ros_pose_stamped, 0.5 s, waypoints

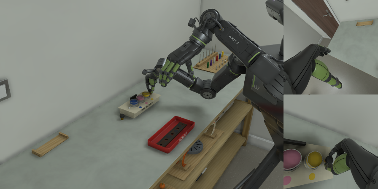R 378 -623 69, -1 -1 -100, 15 -99 1, 12, tips 17 28 124, 16 66 125, 7 43 67, -10 40 59, -22 40 54. L 534 44 451, 0 0 -100, -100 0 0, 96, tips 15 12 123, 21 -106 124, 4 -106 125, -13 -107 122, -28 -104 102. Base. Camera 965 908 885, -29 -84 -46, -95 33 0
right_pose: {position: {x: 0.3780, y: -0.6229, z: 0.0685}, orientation: {x: 0.997, y: 0.075, z: -0.004, w: 0.005}}
right_gripper: {position: 0.0120}
right_thumb: {thumb_x: 0.0166, thumb_y: 0.0278, thumb_z: 0.1238}
right_index: {index_x: 0.0158, index_y: 0.0660, index_z: 0.1248}
right_middle: {middle_x: 0.0066, middle_y: 0.0435, middle_z: 0.0667}
right_ring: {ring_x: -0.0096, ring_y: 0.0401, ring_z: 0.0594}
right_little: {little_x: -0.0217, little_y: 0.0395, little_z: 0.0537}
left_pose: {position: {x: 0.5337, y: 0.0442, z: 0.4507}, orientation: {x: 0.707, y: -0.707, z: -0.001, w: 0.001}}
left_gripper: {position: 0.0960}
left_thumb: {thumb_x: 0.0151, thumb_y: 0.0120, thumb_z: 0.1231}
left_index: {index_x: 0.0211, index_y: -0.1057, index_z: 0.1242}
left_middle: {middle_x: 0.0040, middle_y: -0.1062, middle_z: 0.1253}
left_ring: {ring_x: -0.0125, ring_y: -0.1069, ring_z: 0.1215}
left_little: {little_x: -0.0281, little_y: -0.1044, little_z: 0.1022}
base: {forward: 0.0000, left: 0.0000, turn_left: 0.000}

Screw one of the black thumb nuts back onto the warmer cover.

right_pose: {position: {x: 0.3761, y: -0.6222, z: 0.0685}, orientation: {x: 0.820, y: 0.572, z: -0.006, w: 0.003}}
right_gripper: {position: 0.0000}
right_thumb: {thumb_x: 0.0149, thumb_y: 0.0299, thumb_z: 0.1237}
right_index: {index_x: 0.0147, index_y: 0.0667, index_z: 0.1249}
right_middle: {middle_x: 0.0066, middle_y: 0.0435, middle_z: 0.0747}
right_ring: {ring_x: -0.0096, ring_y: 0.0401, ring_z: 0.0664}
right_little: {little_x: -0.0207, little_y: 0.0395, little_z: 0.0597}
left_pose: {position: {x: 0.5339, y: 0.0442, z: 0.4507}, orientation: {x: 0.707, y: -0.707, z: -0.001, w: 0.000}}
base: {forward: 0.0002, left: 0.0001, turn_left: 0.000}
